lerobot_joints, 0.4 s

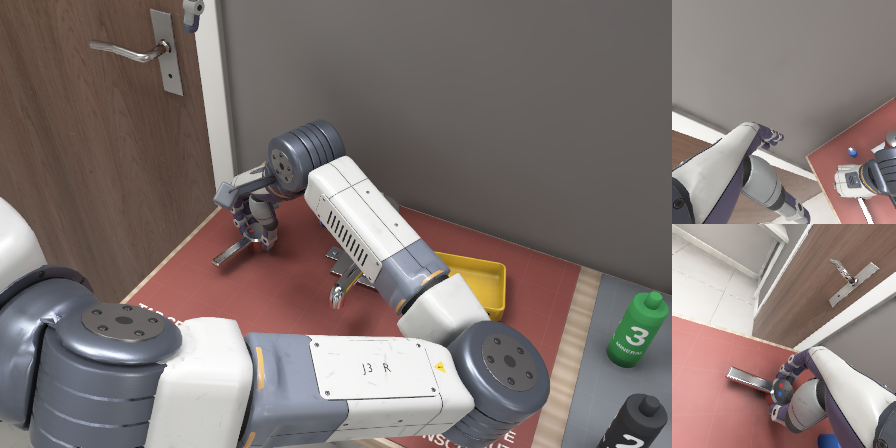R joints 59 48 -58 122 76 -70 1, 456 -90 876, 0 0 -100, 42 91 0, 32, tips 15 22 124, 24 69 126, 6 69 125, -10 43 56, -22 42 51. L joints 128 12 -82 89 91 -98 77, 483 -46 1201, 0 0 -100, -100 0 0, 96, tips 15 12 123, 21 -106 124, 4 -106 125, -13 -107 122, -28 -104 102. Torso joints 597. Camera -84 -478 1487, 67 32 -67, 45 -89 3
{"right_j1.pos": 59.3, "right_j2.pos": 47.7, "right_j3.pos": -58.4, "right_j4.pos": 121.5, "right_j5.pos": 75.7, "right_j6.pos": -69.6, "right_j7.pos": 0.8, "right_grip.pos": 33, "right_thumb_x.pos": 14.9, "right_thumb_y.pos": 21.8, "right_thumb_z.pos": 124.2, "right_index_x.pos": 24.0, "right_index_y.pos": 68.7, "right_index_z.pos": 125.6, "right_middle_x.pos": 6.2, "right_middle_y.pos": 68.8, "right_middle_z.pos": 125.2, "right_ring_x.pos": -10.1, "right_ring_y.pos": 43.2, "right_ring_z.pos": 55.8, "right_little_x.pos": -22.1, "right_little_y.pos": 41.8, "right_little_z.pos": 50.7, "left_j1.pos": 128.1, "left_j2.pos": 11.6, "left_j3.pos": -82.4, "left_j4.pos": 88.7, "left_j5.pos": 90.9, "left_j6.pos": -97.8, "left_j7.pos": 77.3, "left_grip.pos": 100, "left_thumb_x.pos": 15.1, "left_thumb_y.pos": 12.0, "left_thumb_z.pos": 123.1, "left_index_x.pos": 21.1, "left_index_y.pos": -105.7, "left_index_z.pos": 124.2, "left_middle_x.pos": 4.0, "left_middle_y.pos": -106.2, "left_middle_z.pos": 125.3, "left_ring_x.pos": -12.5, "left_ring_y.pos": -106.9, "left_ring_z.pos": 121.6, "left_little_x.pos": -28.1, "left_little_y.pos": -104.4, "left_little_z.pos": 102.2, "t1.pos": 596.9}

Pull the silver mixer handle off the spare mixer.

{"right_j1.pos": 58.9, "right_j2.pos": 47.7, "right_j3.pos": -58.6, "right_j4.pos": 121.5, "right_j5.pos": 75.3, "right_j6.pos": -69.2, "right_j7.pos": 0.6, "right_grip.pos": 43, "right_thumb_x.pos": 14.9, "right_thumb_y.pos": 16.0, "right_thumb_z.pos": 124.3, "right_index_x.pos": 24.1, "right_index_y.pos": 74.5, "right_index_z.pos": 125.8, "right_middle_x.pos": 6.2, "right_middle_y.pos": 74.4, "right_middle_z.pos": 125.4, "right_ring_x.pos": -9.8, "right_ring_y.pos": 43.7, "right_ring_z.pos": 55.3, "right_little_x.pos": -21.5, "right_little_y.pos": 41.3, "right_little_z.pos": 51.1, "left_j1.pos": 128.1, "left_j2.pos": 11.6, "left_j3.pos": -82.4, "left_j4.pos": 88.7, "left_j5.pos": 90.9, "left_j6.pos": -97.8, "left_j7.pos": 77.3, "left_grip.pos": 100, "left_thumb_x.pos": 15.1, "left_thumb_y.pos": 12.0, "left_thumb_z.pos": 123.1, "left_index_x.pos": 21.1, "left_index_y.pos": -105.7, "left_index_z.pos": 124.2, "left_middle_x.pos": 4.0, "left_middle_y.pos": -106.2, "left_middle_z.pos": 125.3, "left_ring_x.pos": -12.5, "left_ring_y.pos": -106.9, "left_ring_z.pos": 121.6, "left_little_x.pos": -28.1, "left_little_y.pos": -104.4, "left_little_z.pos": 102.2, "t1.pos": 596.9}
